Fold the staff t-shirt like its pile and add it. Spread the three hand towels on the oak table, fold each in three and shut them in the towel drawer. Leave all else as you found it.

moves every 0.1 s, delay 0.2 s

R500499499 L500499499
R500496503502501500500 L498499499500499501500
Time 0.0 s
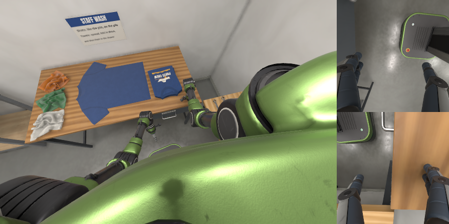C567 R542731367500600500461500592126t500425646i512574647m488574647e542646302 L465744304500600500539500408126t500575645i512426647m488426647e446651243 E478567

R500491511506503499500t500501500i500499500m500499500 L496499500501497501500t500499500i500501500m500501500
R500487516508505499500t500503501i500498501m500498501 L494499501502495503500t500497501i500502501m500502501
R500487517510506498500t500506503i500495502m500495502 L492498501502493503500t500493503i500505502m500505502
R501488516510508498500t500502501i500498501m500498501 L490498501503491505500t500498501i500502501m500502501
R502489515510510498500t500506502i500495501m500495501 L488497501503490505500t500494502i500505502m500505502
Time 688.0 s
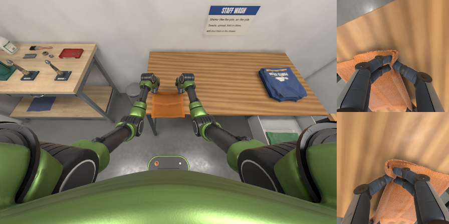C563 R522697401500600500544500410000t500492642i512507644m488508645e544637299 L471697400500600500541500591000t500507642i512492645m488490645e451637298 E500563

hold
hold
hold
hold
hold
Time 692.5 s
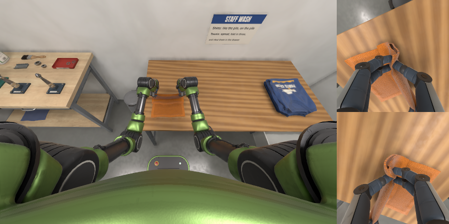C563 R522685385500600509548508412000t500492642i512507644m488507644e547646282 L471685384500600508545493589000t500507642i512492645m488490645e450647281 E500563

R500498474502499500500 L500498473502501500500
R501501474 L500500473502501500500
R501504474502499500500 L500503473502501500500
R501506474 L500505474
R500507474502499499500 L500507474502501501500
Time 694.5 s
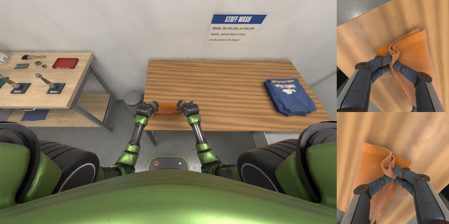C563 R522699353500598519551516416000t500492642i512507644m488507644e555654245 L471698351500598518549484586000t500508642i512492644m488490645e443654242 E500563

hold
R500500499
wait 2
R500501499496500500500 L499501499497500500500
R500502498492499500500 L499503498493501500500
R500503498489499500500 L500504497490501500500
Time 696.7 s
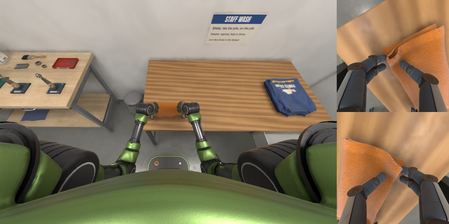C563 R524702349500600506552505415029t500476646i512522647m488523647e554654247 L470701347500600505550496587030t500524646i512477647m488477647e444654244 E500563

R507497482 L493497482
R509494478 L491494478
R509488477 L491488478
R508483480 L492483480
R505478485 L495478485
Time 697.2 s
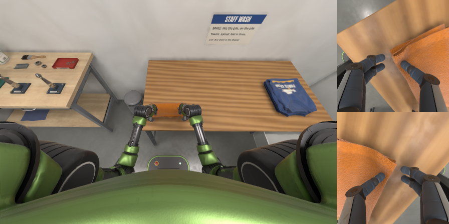C563 R526701344500600506552505415034t500474646i512525647m488525647e555654242 L468701341500600505549496587034t500526646i512475646m488475647e442654239 E500563

R503475490 L497475490
R501476495 L499476494
R500480497 L500480497
R500487498 L500487498
hold
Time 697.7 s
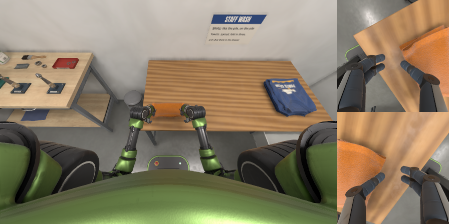C563 R528693338500600506552505415034t500474646i512525647m488525647e556653237 L466692336500600505550496587034t500526646i512475646m488475647e442653234 E500563

R500497499
L500498499
L500499499
hold
R499499501 L501500501t500501500i500499500m500499500
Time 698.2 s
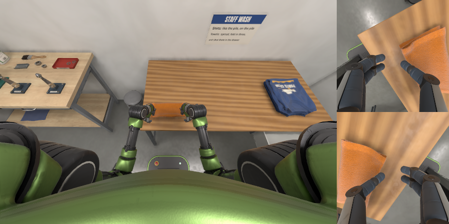C563 R528689338500600506552505415034t500474646i512525647m488525647e556653238 L466689336500600505550496587034t500526646i512475646m488475647e442653235 E500563

R498499504499500499500 L502500504
R496499508498500499500t500498500i500502500m500502500 L504499509499499501500t500502500i500498500m500498500
R495500512498501499500 L505499513498499501500i500499500
R493500517497501499500t500497500i500503500m500503500 L507499517497498501500t500503500i500498500m500498500
R492500520496501499500 L508500520496498501500i500498500
R491500523495502498500t500497500i500503500m500503500 L509500524495497502500t500503500i500497500m500497500
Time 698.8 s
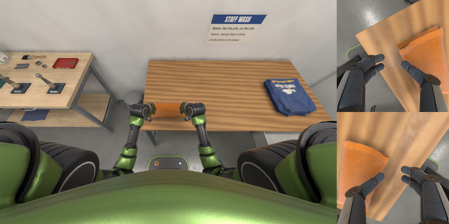C563 R527689341501600504552503415037t500472646i512526647m488526647e555654242 L467689338500600504549497587037t500527646i512474647m488473647e442654238 E500563

R490500526495502498500 L509501527495497502500
R491501527495502498500t500497500i500504500m500504500 L509501528495497502500t500503500i500496500m500496500
R491501528495502498500i500503500 L509501528495497502500
R492502527495502498500t500496500i500504500m500504500 L508501527495497502500t500504500i500496500m500496500
R492501526495502498500 L507502527495497502500
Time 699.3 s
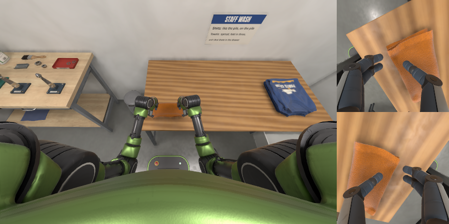C563 R524690349503600498550497413043t500469646i512530647m488530647e552654255 L470690347497600498546503589043t500531646i512471647m488471647e445654252 E500563

R494502526496502498500t500497500i500503500m500503500 L506502527495497502500t500503500i500497500m500497500
R495503526496502498500 L505503527496497501500
R496505528 L505505528497498501500
R496507529 L504508529
R497511529500500500500 L503511529
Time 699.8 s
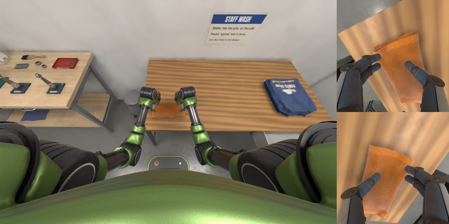C563 R521691361506599490547488413053t500465646i512534647m488534647e548651269 L473691359495599489542512590052t500535646i512466647m488466647e449651267 E500563

R497514527 L503514528
R498516522 L502516522
R498517514 L501517515
R499518507 L501518508
R500517502 L500518502
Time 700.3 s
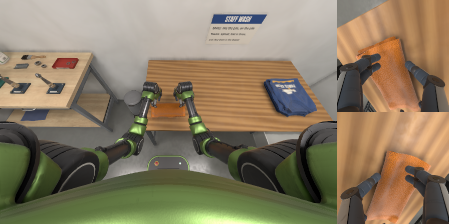C563 R519696373507599488546486413053t500464646i512535647m488535647e545647280 L474696371494599487541514590053t500536646i512465647m488465647e451647278 E500563

R500516500 L500517499
R500514499 L500514499
R500510499t500502500i500498500m500498500 L500510499t500498500i500502500m500502500
R500505498499500500500t500507499i500495499m500495499 L500505498500500500500t500494499i500504500m500505499
R500502497t500502500i500499500m500498500 L499502497499500500500t500498500i500501500m500502500
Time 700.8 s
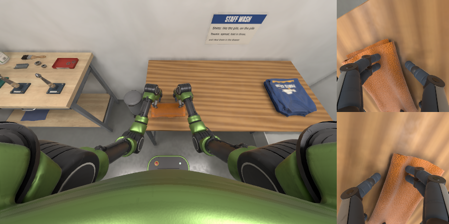C563 R519703375507599488547487413053t500464646i512535647m488535647e545646282 L474703373494599487541514590053t500536646i512465647m488465647e452647280 E500563

R501501496499500499500t500509498i500492499m500492499 L499501496499500501500t500491498i500507499m500508499
R501501496499500499500t500515496i500487498m500487498 L499501496498500501500t500485496i500513497m500513497
R501501496498500499500t500523492i500481495m500481495 L500501496t500477492i500519495m500519495
Rt500520493i500482495m500481495 L500500497498500501500t500480493i500518496m500518495
R500500497498500499500t500511497i500488498m500487497 L500500497t500489497i500511498m500512498
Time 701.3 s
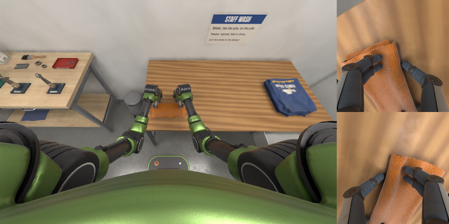C563 R519705374508599487547485413036t500475644i512528646m488528646e545646282 L474705373494599486541515590036t500525644i512472645m488473646e452647280 E500563

R500500496498500499500t500502502i500495501m500494500 L499499497498500501500t500497501i500505500m500506500
R501500496498500499500t500498503i500499501m500498501 L499499496498500501500t500502503i500501502m500502501
R501501496497500499500t500498503i500500501m500499501 L499500496497500501500i500500502m500501501
R501501495497500498500t500497502i500501501m500500501 L499500496497500501500t500505503i500497502m500497502
R501501495497500498500 L500500496497500501500t500508504i500494503m500495503
